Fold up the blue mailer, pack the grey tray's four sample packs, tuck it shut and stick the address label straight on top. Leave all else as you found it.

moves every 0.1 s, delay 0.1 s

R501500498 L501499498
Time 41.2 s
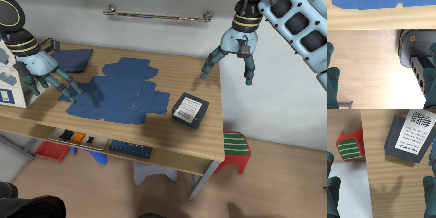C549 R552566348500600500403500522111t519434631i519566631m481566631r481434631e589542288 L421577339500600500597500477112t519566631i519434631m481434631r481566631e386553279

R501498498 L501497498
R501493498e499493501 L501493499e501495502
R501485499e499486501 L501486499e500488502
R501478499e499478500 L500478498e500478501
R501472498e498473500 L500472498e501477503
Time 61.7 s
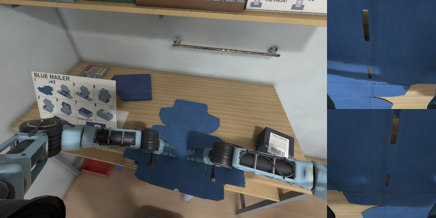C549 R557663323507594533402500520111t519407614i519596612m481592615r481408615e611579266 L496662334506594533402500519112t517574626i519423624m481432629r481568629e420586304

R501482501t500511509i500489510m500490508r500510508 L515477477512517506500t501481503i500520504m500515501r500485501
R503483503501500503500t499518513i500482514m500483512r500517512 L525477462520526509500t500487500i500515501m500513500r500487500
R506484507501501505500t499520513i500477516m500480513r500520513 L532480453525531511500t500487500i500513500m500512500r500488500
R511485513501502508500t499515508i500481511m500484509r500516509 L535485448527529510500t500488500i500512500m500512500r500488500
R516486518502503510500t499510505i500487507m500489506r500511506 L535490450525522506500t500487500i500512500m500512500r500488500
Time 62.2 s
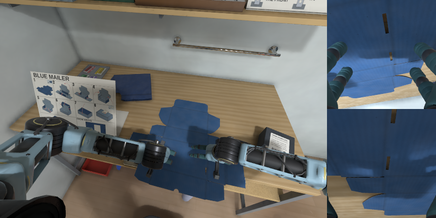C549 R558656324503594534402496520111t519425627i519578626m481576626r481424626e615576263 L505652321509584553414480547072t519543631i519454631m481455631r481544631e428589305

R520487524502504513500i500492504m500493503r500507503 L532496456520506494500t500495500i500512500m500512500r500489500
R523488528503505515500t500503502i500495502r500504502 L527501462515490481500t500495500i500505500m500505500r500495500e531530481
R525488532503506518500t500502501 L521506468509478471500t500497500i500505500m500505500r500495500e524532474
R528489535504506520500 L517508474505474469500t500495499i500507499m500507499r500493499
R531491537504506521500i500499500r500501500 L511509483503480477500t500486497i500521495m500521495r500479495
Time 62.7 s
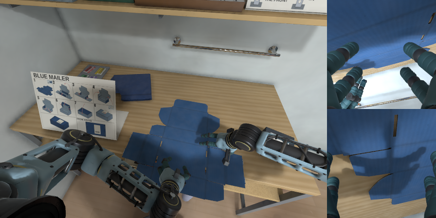C549 R568650338482591538408471527111t519434631i519567631m481567631r481433631e619572259 L518652303519563575406489533049t519532631i519467631m481468631r481532631e442602297

R532492539504507522500 L505510491502489487500t500496499i500506499m500506499r500494499
R532494540504507522500 L501512497501496494500t500503501i500497501m500495501r500505501
R531495540505507522500 L499515500
R530496540505507521500 L499516500
R528497536505507520500 L499516500
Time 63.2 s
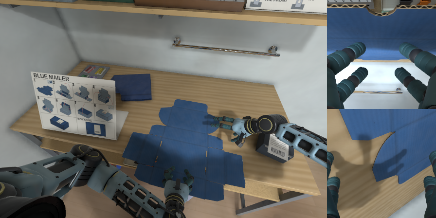C549 R581647355459580545425443533111t519434631i519566631m481567631r481434631e616577260 L520657301518560578403500523043t519530631i519471631m481471631r481529631e444606292

R519499524503505514500 L499512499m500499500
Li500499500
hold
hold
hold
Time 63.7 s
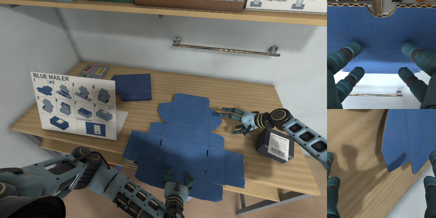C549 R587647363450571549436431535111t519434631i519566631m481567631r481434631e611581264 L520660301519560578403500523046t518531631i519469631m481469631r481531631e444607291

hold
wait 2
R498499500
hold
R498499499 L499500500t500500501
hold
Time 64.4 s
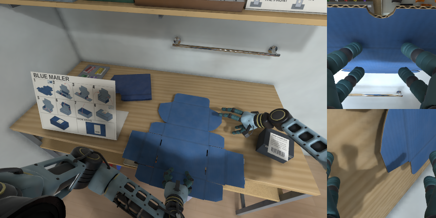C549 R587647363450571549436431535111t519434631i519566631m481567631r481434631e611581264 L520660301519560578403500523046t518531631i519469631m481469631r481531631e444607291

hold
hold
Rt500505500r500503500
Rt500515503r500514504 Lt500501500
Rt500526505r500515504
Rt500526503r500515503 Lt500501499
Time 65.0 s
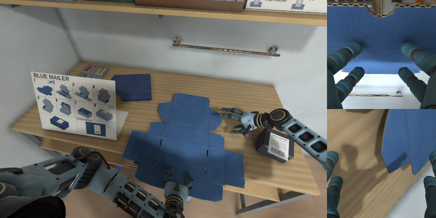C549 R587647363450571549436431535102t519448634i519566631m481567631r481443633e611581264 L520660301518560578403500523046t518531632i519469631m481469631r481531631e444607291

Rt500526500r500515502
Rt500526497r500515501
Rt500523497r500515501 Lt501501500
Rt500519496r500515500
Rr500515499
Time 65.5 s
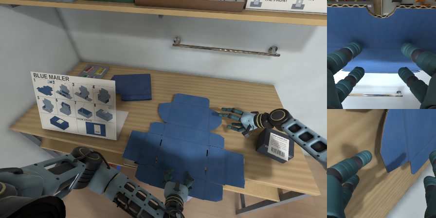C549 R587647363450571549436431535063t519486632i519566631m481567631r481464636e611581264 L520660302519560578403500523046t519531631i519469631m481469631r481531631e444607291

Rr500515498
Rt500502500r500514498
Rr500514497
Rr500512497
R498502500r500511497 Lt500500501
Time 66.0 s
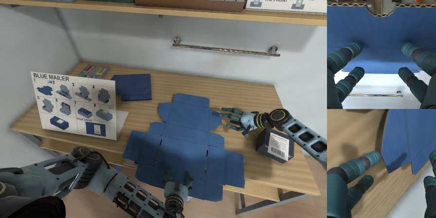C549 R587647363450571549436431535058t519492631i519566631m481567631r481485632e611581264 L520660302519560578403500523046t519532631i519469631m481469631r481531631e444607291

R496517501
R492532503r500504499
R487535507r500502500
R483527510
R479514512
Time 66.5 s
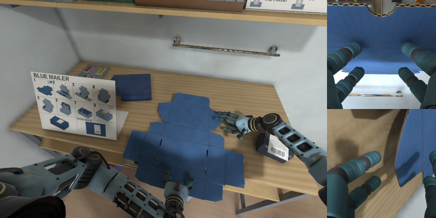C549 R582659366450571549437431535058t519492631i519566631m481567631r481492631e602586269 L520660301518560578403500523046t519531632i519469631m481469631r481531631e444607291

R477505513
R475500515
R476499515501501499500 L500498500t499500499
R483499510 L500487503
L502477510
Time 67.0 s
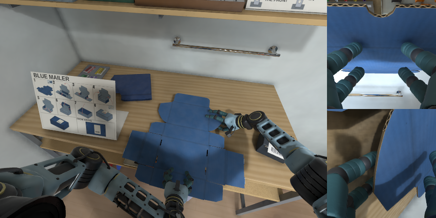C549 R574659372450571550436431535058t519492631i519566631m481567631r481492631e593587275 L520659302519560578403500523046t518531631i519469631m481469631r481531631e444607291

R497498500 L507477530
L512484548t501500500e500483521
L514493556e502483521
L512499551500500500500e503486516
Rr500501500 L508506535e503492508
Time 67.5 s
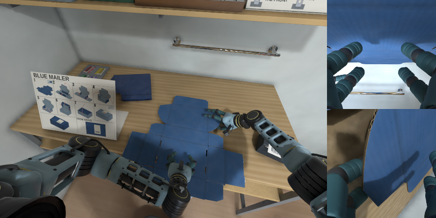C549 R573659372451571550436431535058t519492631i519566631m481567631r481492631e592587275 L525653320518560578403500523046t519531631i519469631m481469631r481531631e444601298

L504511520
L501514508
R499497498501498499500 L500514502
R498488497506488494500e508494500 L500509500
R497477496513478488500e518491497 L499505499
